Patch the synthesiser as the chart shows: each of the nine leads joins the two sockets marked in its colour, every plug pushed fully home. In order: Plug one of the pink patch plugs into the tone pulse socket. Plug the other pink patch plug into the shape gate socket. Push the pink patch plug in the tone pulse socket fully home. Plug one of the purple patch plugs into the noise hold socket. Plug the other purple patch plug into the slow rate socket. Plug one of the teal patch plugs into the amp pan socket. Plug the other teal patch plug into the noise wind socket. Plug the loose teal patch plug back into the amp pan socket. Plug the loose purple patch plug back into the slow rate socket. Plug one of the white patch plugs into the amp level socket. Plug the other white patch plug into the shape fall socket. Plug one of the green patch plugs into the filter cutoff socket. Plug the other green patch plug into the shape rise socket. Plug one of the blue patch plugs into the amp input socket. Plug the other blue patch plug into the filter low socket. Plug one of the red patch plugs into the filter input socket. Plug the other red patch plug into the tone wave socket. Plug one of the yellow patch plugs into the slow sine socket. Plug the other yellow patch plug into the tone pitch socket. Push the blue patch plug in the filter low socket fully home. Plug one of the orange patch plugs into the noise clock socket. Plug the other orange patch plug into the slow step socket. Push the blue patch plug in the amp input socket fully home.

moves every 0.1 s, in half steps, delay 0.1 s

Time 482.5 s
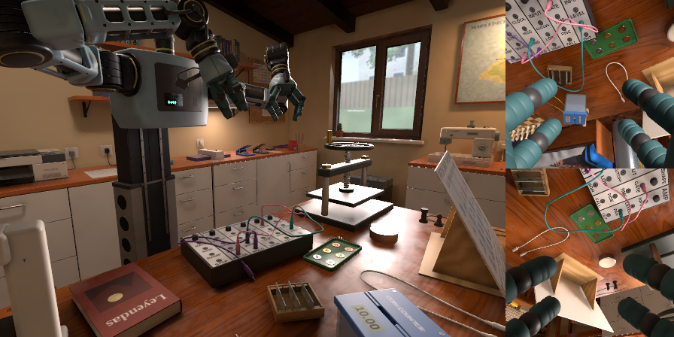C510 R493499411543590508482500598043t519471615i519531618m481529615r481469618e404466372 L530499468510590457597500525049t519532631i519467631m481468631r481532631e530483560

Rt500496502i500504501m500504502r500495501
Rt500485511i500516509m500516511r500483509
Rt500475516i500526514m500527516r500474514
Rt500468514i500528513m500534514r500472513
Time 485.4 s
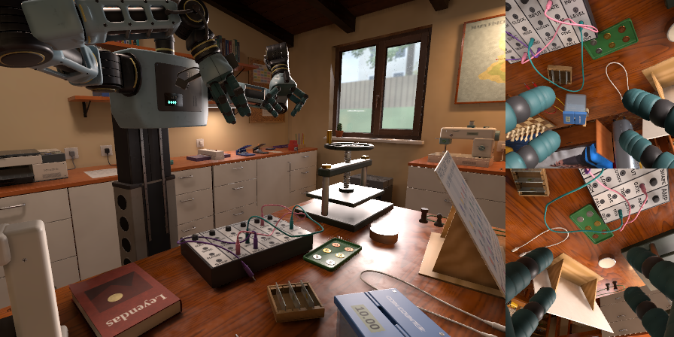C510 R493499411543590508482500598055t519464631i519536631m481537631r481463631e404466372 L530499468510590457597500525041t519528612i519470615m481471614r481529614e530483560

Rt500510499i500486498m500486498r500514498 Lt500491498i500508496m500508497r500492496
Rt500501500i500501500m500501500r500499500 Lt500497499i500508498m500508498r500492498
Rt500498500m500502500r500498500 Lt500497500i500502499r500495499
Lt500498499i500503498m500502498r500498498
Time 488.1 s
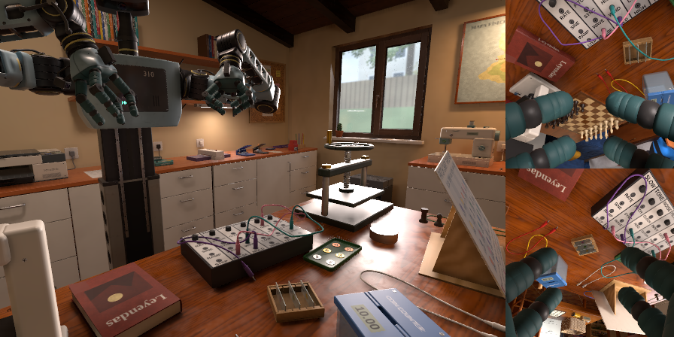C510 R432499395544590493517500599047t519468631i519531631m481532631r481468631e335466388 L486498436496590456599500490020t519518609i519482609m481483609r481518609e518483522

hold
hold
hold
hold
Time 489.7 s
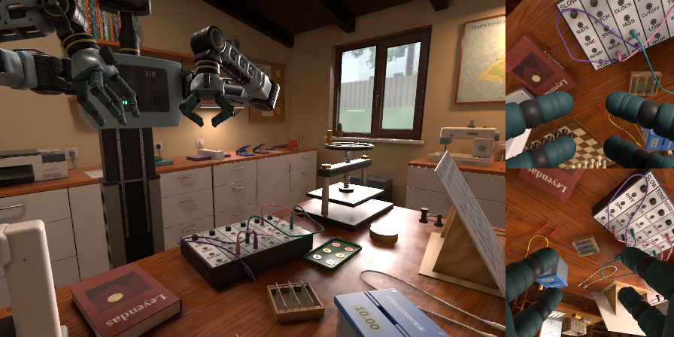C510 R433499394543590493517500599047t519468631i519531631m481532631r481468631e335465388 L472509423499598481599503512020t519518609i519482609m481483609r481518609e512480494

L444580455526474502500
L468600473514484501500
L485614489506492501500
L496624498
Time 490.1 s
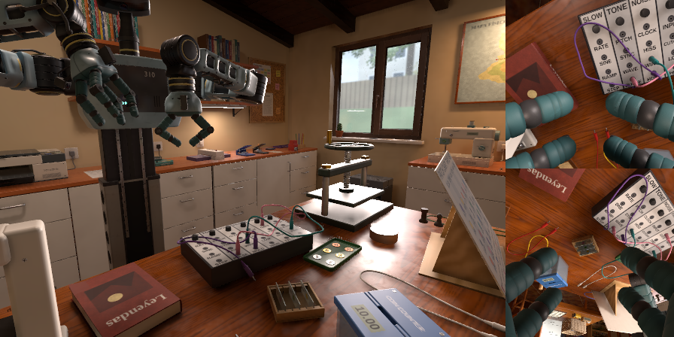C510 R432499395543590493517500599047t519468631i519531631m481532631r481468631e335466388 L462521414500600500596500529020t519518609i519482609m481483609r481518609e501478479

L500622504
L500606504
L500582504
L500552504
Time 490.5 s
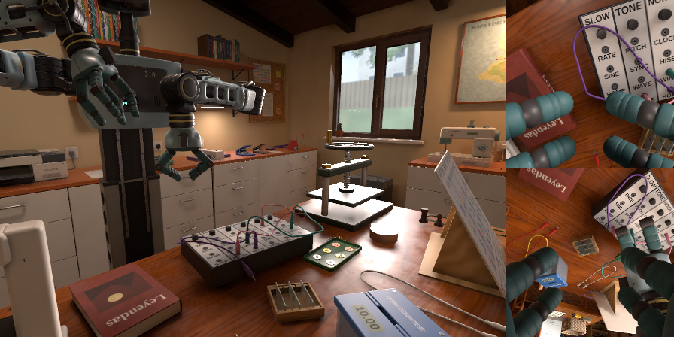C510 R433499395543590493517500599047t519468631i519531631m481532631r481468631e335466388 L461541414500600501595500530020t519518609i519482609m481483609r481518609e500487479

hold
hold
hold
hold
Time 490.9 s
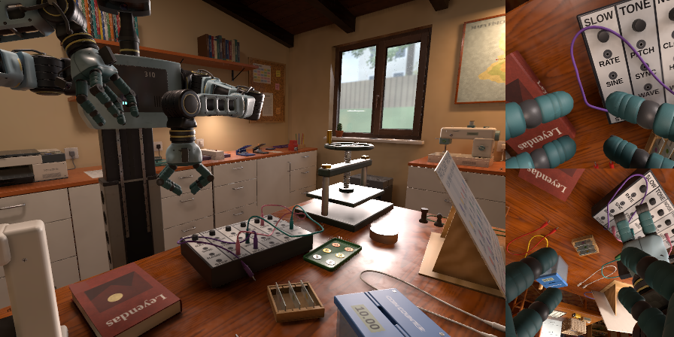C510 R433499395543590493517500599047t519468631i519531631m481532631r481468631e335466388 L461548414500600500595500530020t519518609i519482609m481483609r481518609e499490480

hold
hold
L497536488500480500500
L494574472500458500500
L491604465500446500500
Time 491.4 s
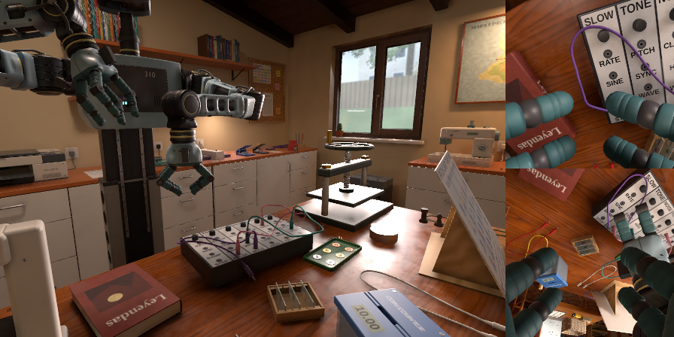C510 R433499395543590493517500599047t519468631i519531631m481532631r481468631e335466388 L461549413500600500595500532020t519518609i519482609m481483609r481518609e499490480

L491610465498446498500
L494600476498462498500
L497588490
L500576500
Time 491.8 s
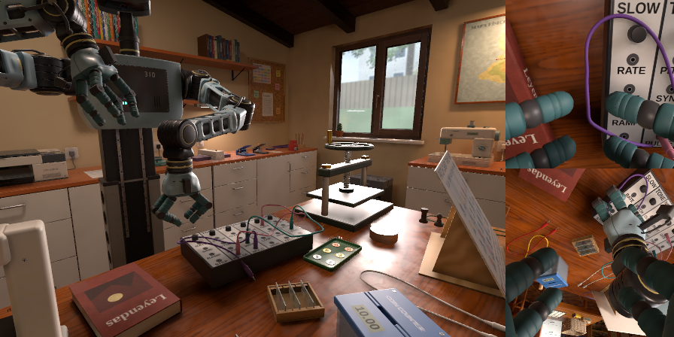C510 R433499395543590493517500599047t519468631i519531631m481532631r481468631e335466388 L460567407500600501582499558020t519518609i519482609m481483609r481518609e490498476

L500568504
L500552502
L500536502
L498520502
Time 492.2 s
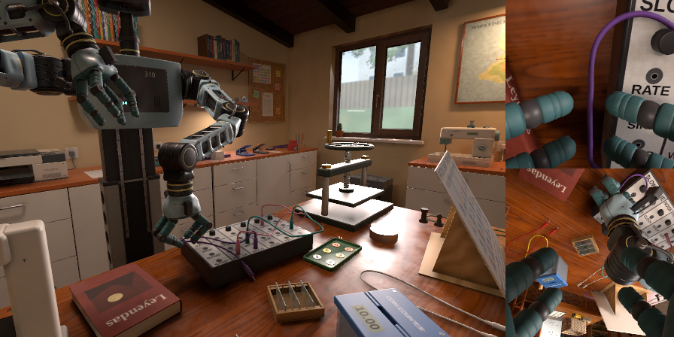C510 R433499395543590493517500599047t519468631i519531631m481532631r481468631e335466388 L460579407500600501580499560020t519518609i519482609m481483609r481518609e486502475

hold
hold
hold
hold
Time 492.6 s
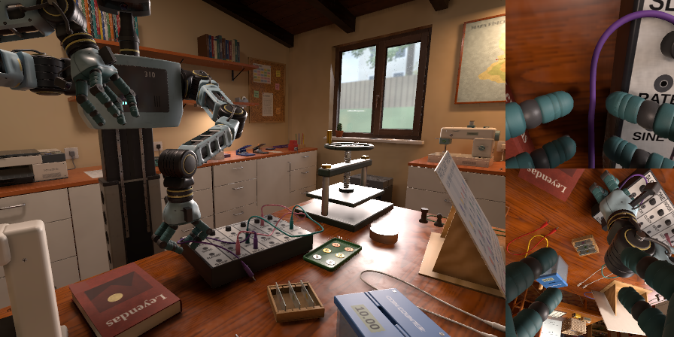C510 R433499395543590493517500599047t519468631i519531631m481532631r481468631e335466388 L459582407500600500580500560020t519518609i519482609m481483609r481518609e485503475

hold
L502498502
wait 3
Lt500495500i500505500m500505500r500495500
hold
Lt500495500i500505500r500495500
Lt500495500i500505500m500505500r500495500
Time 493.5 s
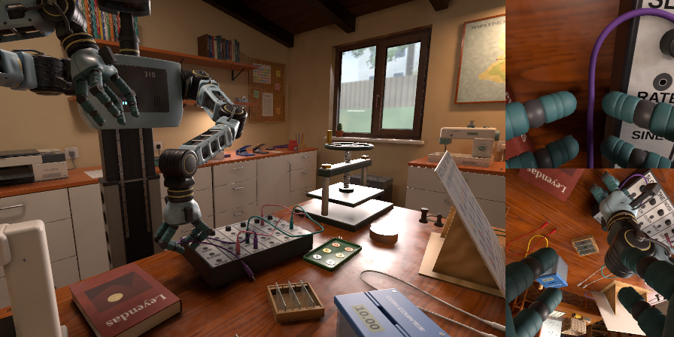C510 R433499395543590493517500599047t519468631i519531631m481532631r481468631e335466388 L460581407500600500580500560013t519514609i519485609m481486609r481515609e485503475

Lt500495500i500505500m500505500r500495500
Lt500495500i500505500r500495500
Lt500495500i500505500m500505500r500495500
Lt500495499i500505500m500505500r500495500
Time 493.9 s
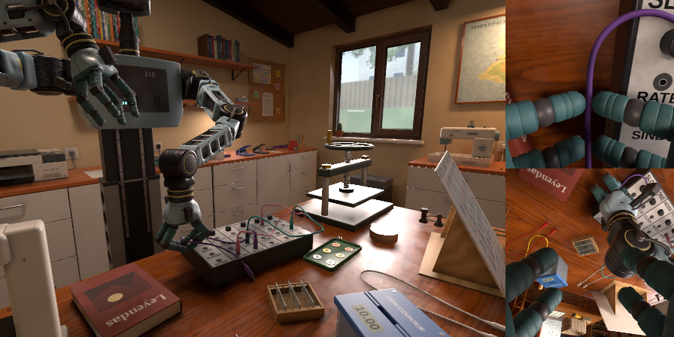C510 R433499395543590493517500599047t519468631i519531631m481532631r481468631e335466388 L460581407500600500580500560002t519508609i519490609m481491609r481509609e485503475

Lt500494499i500505499r500495500
Lt500499499i500501499m500505500r500495500
Lr500494499
Lm500506499
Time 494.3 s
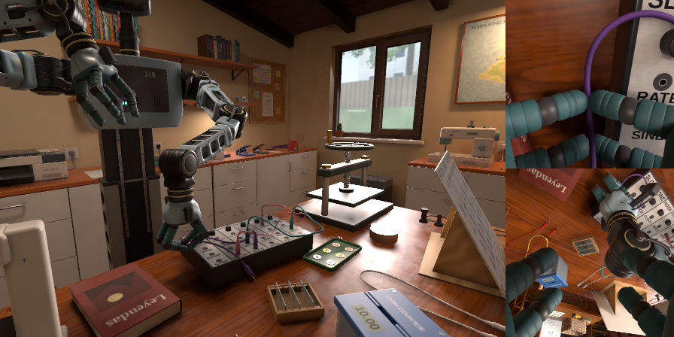C510 R433499395543590493517500599047t519468631i519531631m481532631r481468631e335466388 L460581407500600500580500560000t519507611i519491611m481493610r481506610e485503475

Lt500497498i500503498m500503497r500497497
Lt500495497i500506497m500505495r500495495
Li500506496r500494494
hold
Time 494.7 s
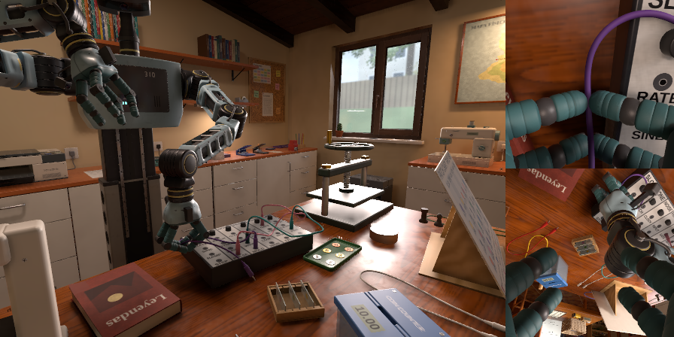C510 R433499395543590493517500599047t519468631i519531631m481532631r481468631e335466388 L460581407500600500580500560000t519507610i519491610m481494611r481506611e485503475

hold
L500488504t500492494i500511492m500510492r500490492
L500478504t500488489i500517485m500517484r500484484
L502468502t500485485i500521479m500521478r500480478
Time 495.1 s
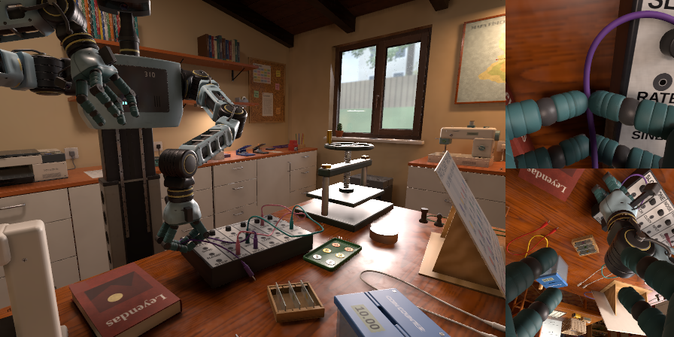C510 R433499395543590493517500599047t519468631i519531631m481532631r481468631e335466388 L460581407500600500580500560000t519506610i519491610m481494610r481505610e485503476

L504462502r500480478
L508452497t500487488i500519482r500480479
L516442495
L519434490
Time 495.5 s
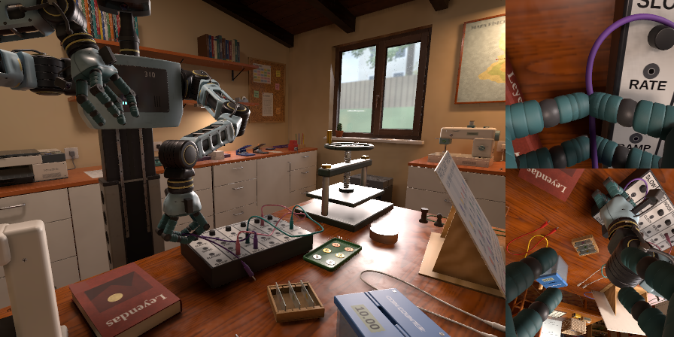C510 R433499395543590493517500599047t519468631i519531631m481532631r481468631e335466388 L460575407500600500580500560000t519504608i519494607m481495609r481504609e488501476

L523432490
L525430490
L529430491
L531430491
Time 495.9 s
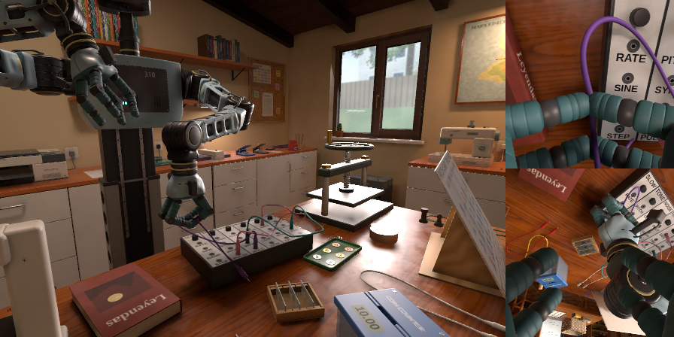C510 R433499395543590493517500599047t519468631i519531631m481532631r481468631e335466388 L464564404500600500580500560000t519504608i519494607m481495609r481504609e491496475

L533430491
L534436493500498500500
L530444493
L520462496
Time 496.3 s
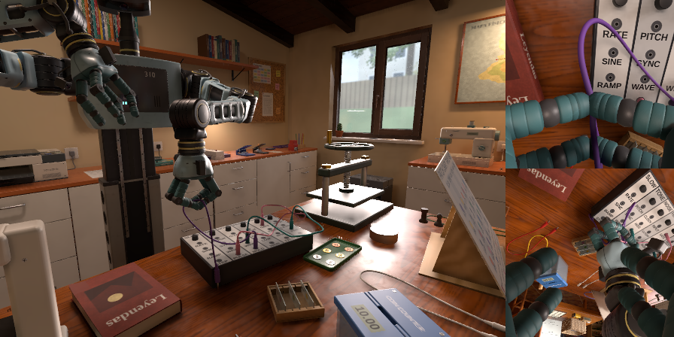C510 R433499395543590493517500599047t519468631i519531631m481532631r481468631e335466388 L469553403500600500580500560000t519504608i519494607m481495609r481504609e494491475

hold
hold
hold
hold
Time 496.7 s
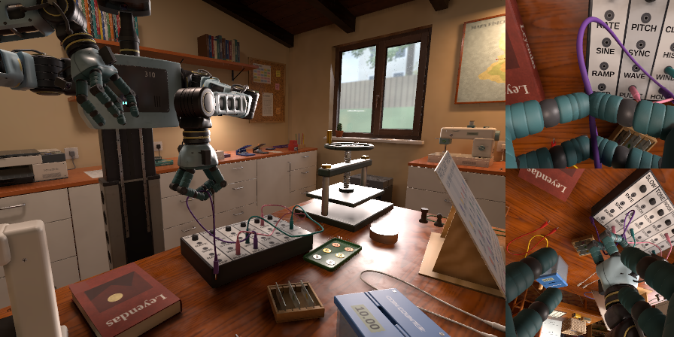C510 R433499395543590493517500599047t519468631i519531631m481532631r481468631e335466388 L472548402500600500579500561000t519504608i519494607m481495609r481504609e494489475

hold
hold
hold
hold
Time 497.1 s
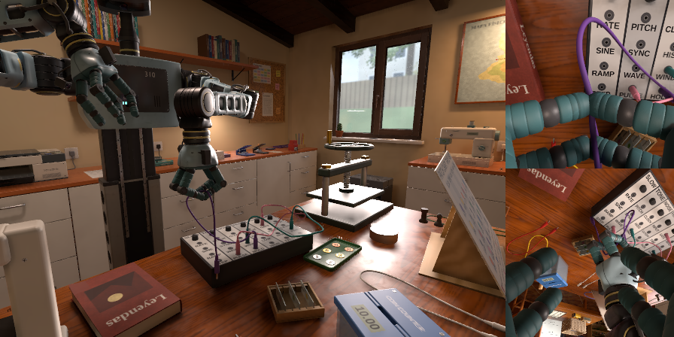C510 R433499395543590493517500599047t519468631i519531631m481532631r481468631e335466388 L472548402500600500579500561000t519504608i519494607m481495609r481504609e494489475

hold
hold
hold
L508466503
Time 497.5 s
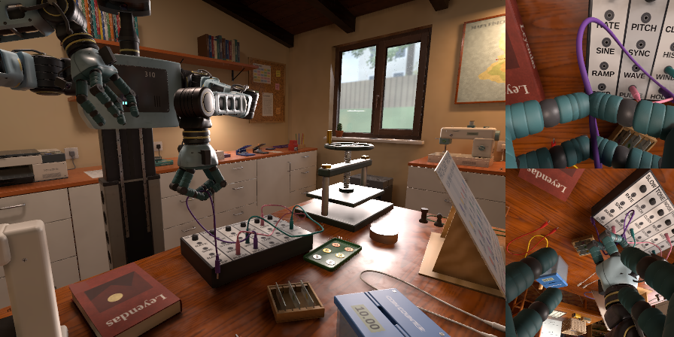C510 R433499395543590493517500599047t519468631i519531631m481532631r481468631e335466388 L472548402500600500579500561000t519504608i519494607m481495609r481504609e494489475

L514434503
L522410502498502500500
L524410504496504500500
R502500504 L523424506486514497500
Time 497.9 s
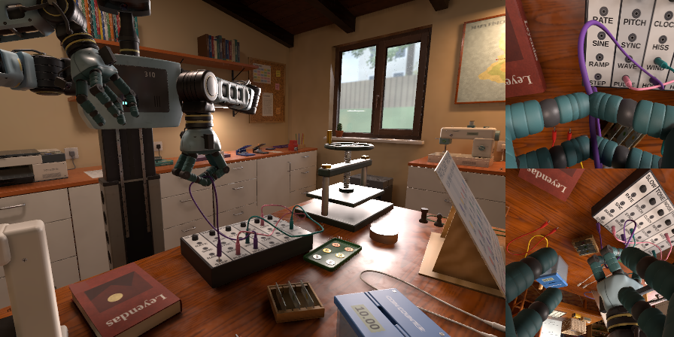C510 R433499395543590493517500599047t519468631i519531631m481532631r481468631e335466388 L474538402500600499580500560000t519504608i519494607m481495609r481504609e496485476

R506504503 L523440508474524496500
R521522508498504496500 L521456510461534495500
R539544513497506492500 L523464512455538494500
R560566517497510488500 L523470514451542494500
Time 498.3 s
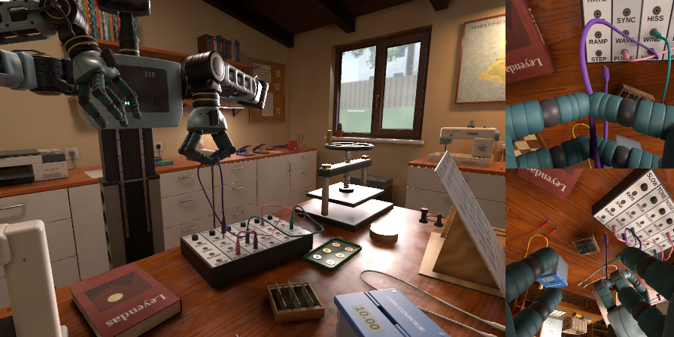C510 R435501395544589492518500598047t519468631i519531631m481532631r481468631e336466388 L478528402501599483588507548000t519504608i519494607m481495609r481504609e503482481

R574580518497512486500 L523472514451542494500
R582590519495514484500 L521474512451544494500
R584592521495514484500 L521472512451544494500
R584592521494514482500 L521474512451544494500
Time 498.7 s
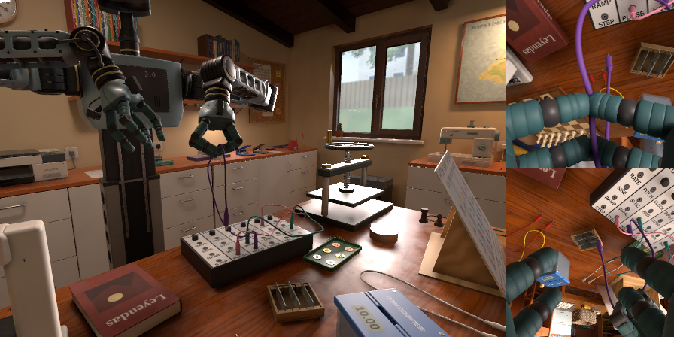C510 R447514397550586487525501597047t519468631i519531631m481532631r481468631e344471386 L482523403497590456597513522000t519504608i519494607m481495609r481504609e512483496

R584592521494514482500e576552499 L523472512449542492500
R582594521494514482500e577554505 L523474512449542494500
R580592521494512482500e577556511 L523474512449544494500
R568580518495510484500 L521476510449544494500
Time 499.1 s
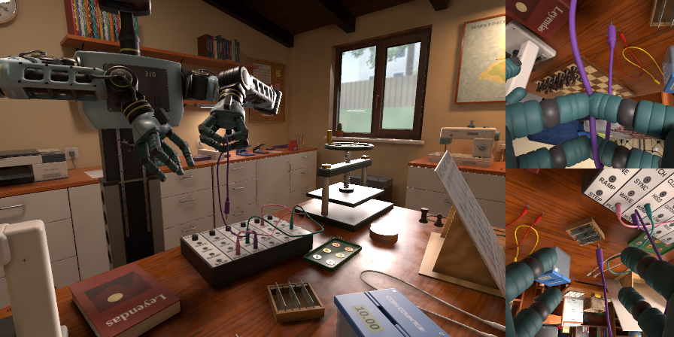C510 R461530400555581480533501595047t519468631i519531631m481532631r481468631e357480385 L485518404487574434599512493000t519504608i519494607m481495609r481504609e516486511

R554562515497508488500 L523476508451542494500
R531536509497506492500 L519478508457536496500
L515482507465528495500
L508488503478516498500
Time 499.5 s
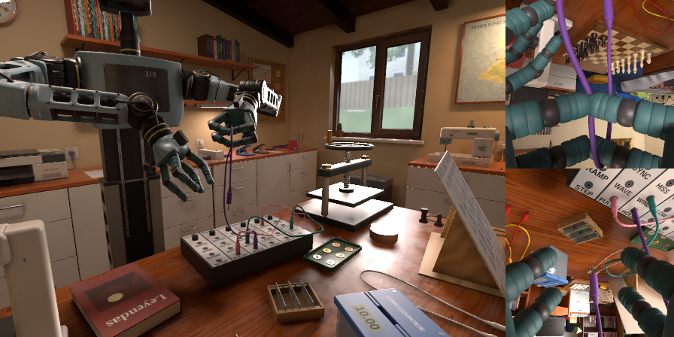C510 R470540402559577476537500593047t519468631i519531631m481532631r481468631e366487387 L489514405471555422595503468000t519504608i519494608m481495609r481504609e517487523

R498500502500500498500
hold
hold
R498498500
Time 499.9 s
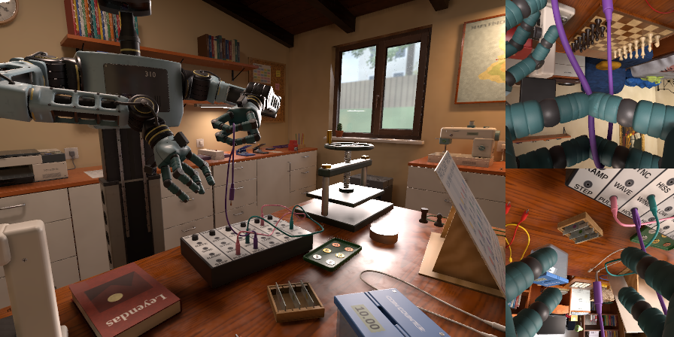C510 R470540402560577476537500593047t519468631i519531631m481532631r481468631e367488388 L489513405468550420593500463000t519504608i519494608m481495609r481504609e517488526

hold
hold
hold
R498498500 L494498501
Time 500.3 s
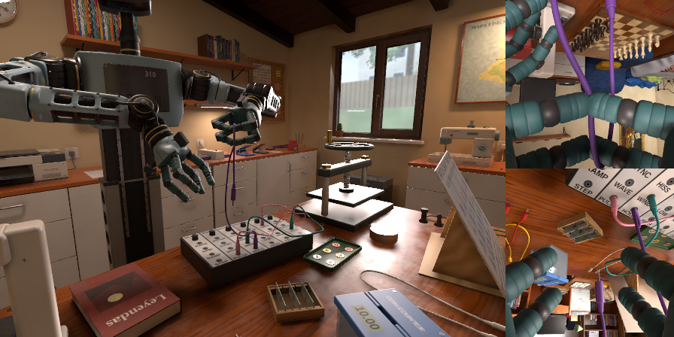C510 R471540402560577476537500593047t519468631i519531631m481532631r481468631e367488388 L489513405468550420593500463000t519504608i519494608m481495609r481504609e517488526

hold
hold
R498498500
hold
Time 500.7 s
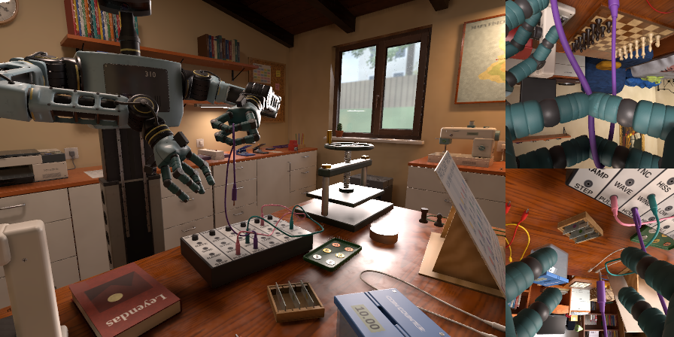C510 R471540402560577476537500593047t519468631i519531631m481532631r481468631e367488388 L489513405468550420593500463000t519504608i519494608m481495609r481504609e517488525

hold
R512496495500486500500t500510500i500495500m500490500r500505500
R525492488500472502500
R535488483500460502500t500505500m500495500r500505500
R538486481500456502500t500503500i500495500m500496500r500505500
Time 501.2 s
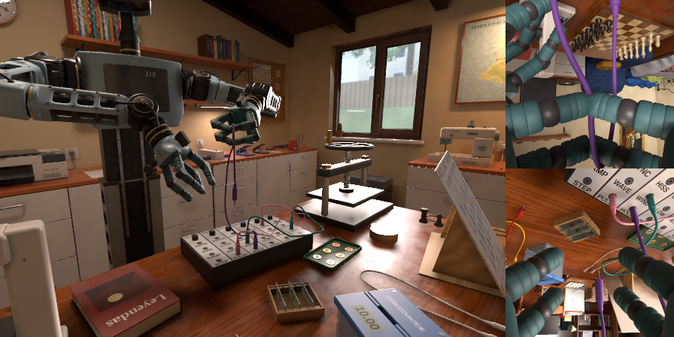C510 R472540401561577480531500595037t519475631i519529631m481526631r481471631e367487387 L489513405468550420593500463000t519504608i519494608m481495609r481504609e517488525

R540484480500456500500i500495500r500505500
R540486480500458500500t500501500i500498500m500499500r500502500
R545486486500466500500t500507498i500491498m500490497r500509498
R551490492500476500500t500501500i500499500m500499500r500501500
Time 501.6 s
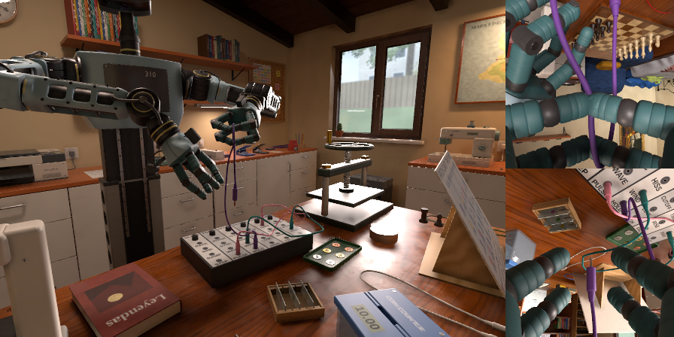C510 R479538398563578496506500600030t519477631i519524631m481523631r481476631e370483387 L489513405468550420593500463000t519504608i519494608m481495609r481504609e517488525

R558492497500486500500i500499500r500501500
R558496503t500497501i500502501m500504501
R551498506
R539500505
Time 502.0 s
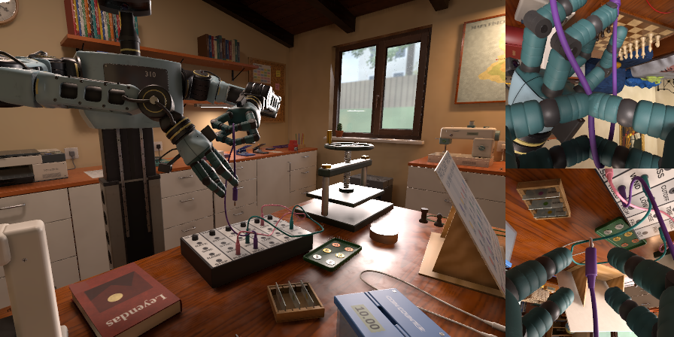C510 R489537397562578503495500600026t519479631i519521631m481521631r481479631e379482389 L489513405468550420593500463000t519504608i519494608m481495609r481504609e517488525

R522500504
hold
R500498502
hold
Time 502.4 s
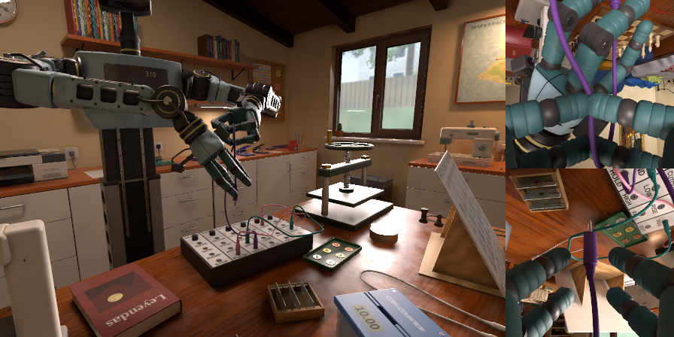C510 R495537397562578503494500600028t519478631i519522631m481522631r481478631e384483391 L489513405468550420593501463000t519504608i519494608m481495609r481504609e517488525

hold
R500500500
R504500500
hold
hold
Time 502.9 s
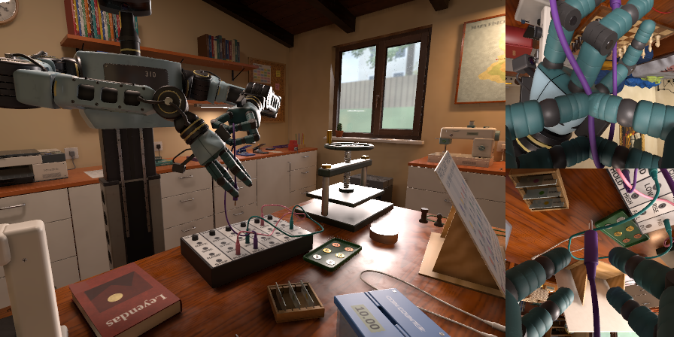C510 R495537397562578503495500600028t519478631i519522631m481522631r481478631e385483392 L489513405468550420593501463000t519504608i519494608m481495609r481504609e517488525

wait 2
Rt500505500i500495500m500496500r500504500 Li500518482
R496500502 Li500518483m500519480
Rt500505500i500495500m500496500r500504500 Lr500481480
Rt500505500i500495500m500496500r500504500 Lt500488489
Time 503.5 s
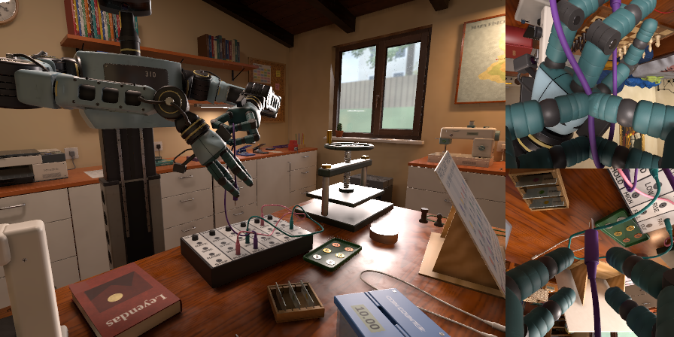C510 R495537397563578503495500600021t519482631i519519631m481520631r481481631e385483392 L489513405468550420593501463000t519504608i519494608m481495609r481504609e517488525

Rt500505500i500495500m500496500r500504500 Lm500519481
Rt500505500i500495500m500496500r500504500
Rt500505500i500495500m500496500r500504500
Rt500505500i500495500m500496500r500504500
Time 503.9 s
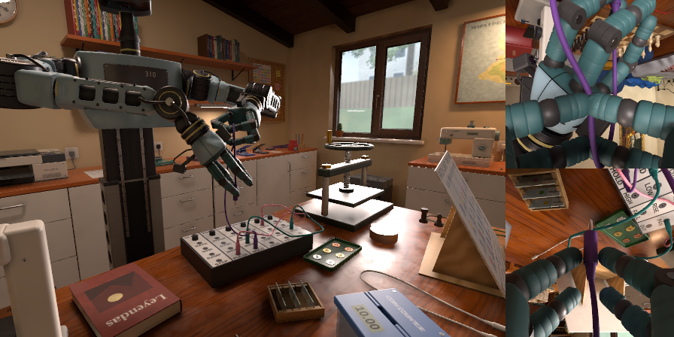C510 R495537397562578503495500600010t519487631i519514631m481515631r481485631e385483392 L489513405468550420593501463000t519504608i519494608m481495609r481504609e517488525

Rt500500499i500500499m500496501r500504501 Li500517483
Rt500499499i500500499m500496500r500504500
Rm500495500r500504500
R492500505m500495500r500505500 L494500504
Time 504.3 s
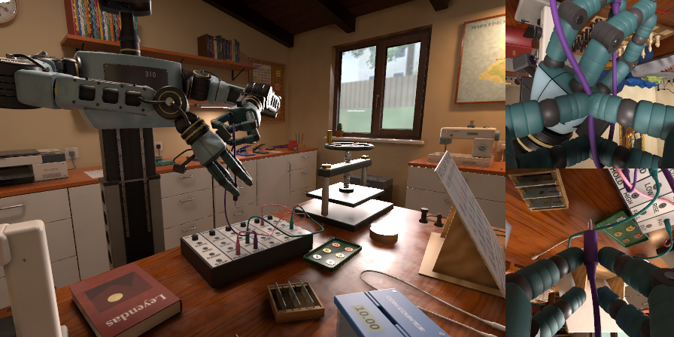C510 R495537397562578503495500600009t519488631i519514631m481511631r481490631e385483392 L489513405468550420593501463000t519504608i519494608m481495609r481504609e517488525

R477502518500500498500m500495500r500505500e483492491 L477504518
R459506534500500496500t500505498i500492497m500493497r500507497e465494485 L459508534
R435508556t500515493i500476488m500478487r500521487 L432514554
R414512570499500494500t500524486i500464477m500466474r500533474 L416518569
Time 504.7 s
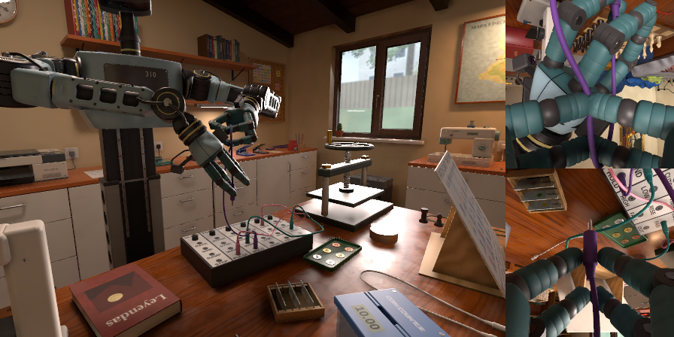C510 R493538400563577503495500600008t519488631i519513631m481507631r481493631e382482390 L487514407468550420593500463000t519504608i519494608m481495609r481504609e517488527

R403514581501498494500t500526484i500463473m500464470r500535471 L403522581
R401518583501498494500i500463473 L401524581e492504543
R412526574502498496500 L412532572500502500500e491508537
R429540560502500496500 L429542558i500517484
